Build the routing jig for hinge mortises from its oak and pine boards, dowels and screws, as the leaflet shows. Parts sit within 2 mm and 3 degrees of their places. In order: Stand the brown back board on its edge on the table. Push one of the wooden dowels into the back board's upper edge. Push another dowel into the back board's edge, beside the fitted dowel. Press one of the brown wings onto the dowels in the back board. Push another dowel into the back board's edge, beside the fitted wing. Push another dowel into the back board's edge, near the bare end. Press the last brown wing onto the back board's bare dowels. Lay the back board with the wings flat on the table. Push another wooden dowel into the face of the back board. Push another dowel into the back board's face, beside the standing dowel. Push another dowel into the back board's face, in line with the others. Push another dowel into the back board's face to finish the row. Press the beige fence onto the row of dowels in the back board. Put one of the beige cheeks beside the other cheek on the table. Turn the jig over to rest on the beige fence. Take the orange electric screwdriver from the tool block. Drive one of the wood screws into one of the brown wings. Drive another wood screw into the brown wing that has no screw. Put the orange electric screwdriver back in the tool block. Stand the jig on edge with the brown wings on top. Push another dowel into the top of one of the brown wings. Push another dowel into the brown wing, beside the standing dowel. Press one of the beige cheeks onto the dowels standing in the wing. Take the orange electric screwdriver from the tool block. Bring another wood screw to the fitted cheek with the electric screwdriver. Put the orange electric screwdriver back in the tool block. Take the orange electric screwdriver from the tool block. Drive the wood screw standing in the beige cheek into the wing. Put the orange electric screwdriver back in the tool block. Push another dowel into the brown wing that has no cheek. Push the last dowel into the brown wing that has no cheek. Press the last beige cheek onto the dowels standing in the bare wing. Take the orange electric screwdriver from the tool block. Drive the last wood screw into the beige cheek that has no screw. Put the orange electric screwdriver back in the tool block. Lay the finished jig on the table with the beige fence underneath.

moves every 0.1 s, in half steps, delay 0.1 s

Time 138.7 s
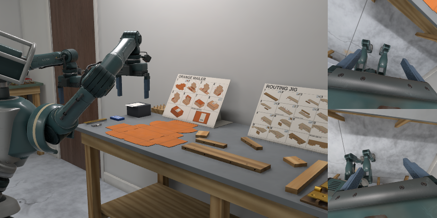C513 R470562594500600500589500455110e450538528 L396582654500600500589500454110e326540676

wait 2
R502502498
R504504496504502502500
R505508492506504504500
R507510490508506505500
R509512489510506507500e503522480
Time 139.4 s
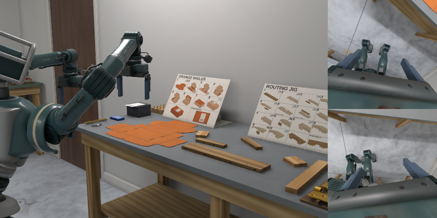C513 R471563593498600502588503453110e451539526 L396582654500600500589500454110e326540676

R511516489511508509500
R511520489513508511500
R513524491513508511500
R511528493515508511500
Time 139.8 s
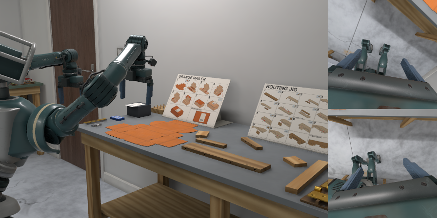C513 R473566591493599509586510450110e453546522 L396582654500600500589500454110e326540676

R508532497517508513500
R508532503517506515500
R505534510517504517500
R503536518517502519500e522556496
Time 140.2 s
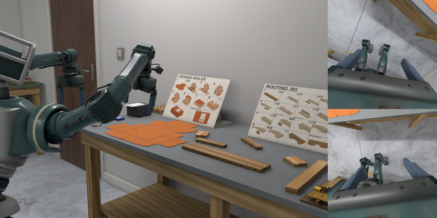C513 R475573590484596523581526447110e457557518 L396582654500600500589500454110e326540676

R498536526517500519500e530566504
R496536534517498519500e533564514
R493534544515496519500e535562522
R490534553513494519500e538560533
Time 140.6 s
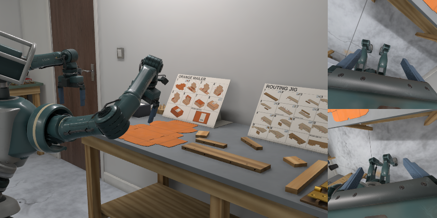C513 R475580595471589535575544451110e462570518 L396582654500600500589500454110e326540676

R490532559509490517500e539552543
R485530565507488517500e541542551
R483530571503486514500e538534561
R481526575499486510500e535524571
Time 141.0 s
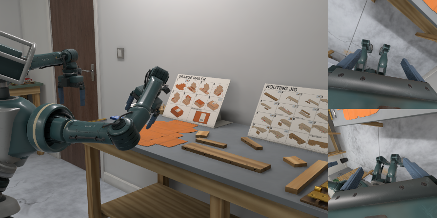C513 R473587607457581539571557460110e470581527 L396582654500600500589500454110e326540676

R479522575495484508500e533510572 Le498498500
R475518574494484504500e527498576
R473512576492484497500e522484580
R471510574488486493500e517472573
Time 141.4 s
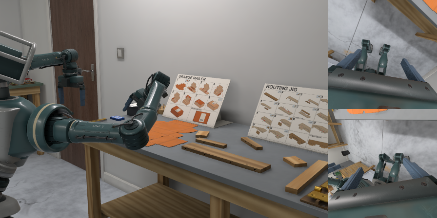C513 R469591620448579533571561465110e477584542 L396582654500600500589500454110e326540676

R474504562489488489500e511462569
R476500556489490485500e505454565
R483498549487492481500e500450558
R487494541487494479500e494444552
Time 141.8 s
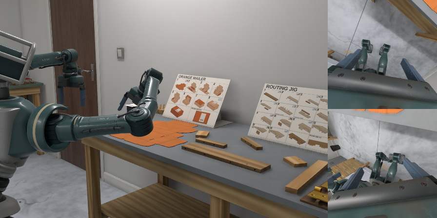C513 R463593635450584521578554469110e480576557 L396582654500600500589500454110e326540676

R493492536488498477500e489440545
R500490530488500475500e485440541
R506488523490502475500e482440531
R513484517490504475500e478440525
